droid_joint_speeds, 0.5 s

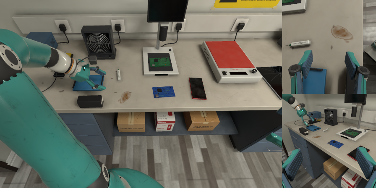R joints 9 30 95 65 84 55, 505 -77 230, -1 100 -7, 100 1 1, 96. L joints 66 -2 113 39 57 41, 322 491 117, 59 -24 -77, -65 -71 -28, 62. Torso joints 501. Camera 115 52 592, 45 43 -78, 69 -72 0

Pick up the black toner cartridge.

[0.00, 0.00, 0.00, 0.00, 0.00, 0.00, 0.00, 0.49, 0.23, -0.35, -0.29, 0.63, -0.02, 0.28, 0.000]
